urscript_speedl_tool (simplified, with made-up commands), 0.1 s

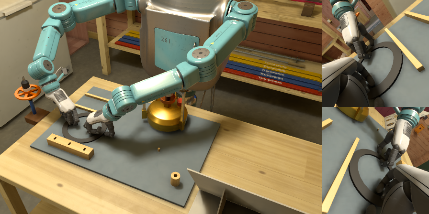R -331 786 860, 0 100 -1, 70 -1 -71, 18, tips 17 24 106, 17 70 108, 6 44 75. L -206 786 789, -1 100 0, 98 1 -22, 18, tips 17 -24 106, 17 -70 108, 6 -44 74. Base. Camera 792, 1 64 77, 100 -1 0

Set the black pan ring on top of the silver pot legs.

right: speedl(in_tool([0.000, 0.000, 0.000, 0.00, 0.00, 0.00]), a=5)
right: rq_move(226)
right: set_thumb([0.000, 0.000, 0.000])
right: set_index([0.000, 0.000, 0.000])
right: set_middle([0.000, 0.000, 0.000])
left: speedl(in_tool([0.000, 0.000, 0.000, 0.00, 0.00, 0.00]), a=5)
left: rq_move(227)
left: set_thumb([0.000, 0.000, 0.000])
left: set_index([0.000, 0.000, 0.000])
left: set_middle([0.000, 0.000, 0.000])
set_base([0.000, 0.000, 0.00])
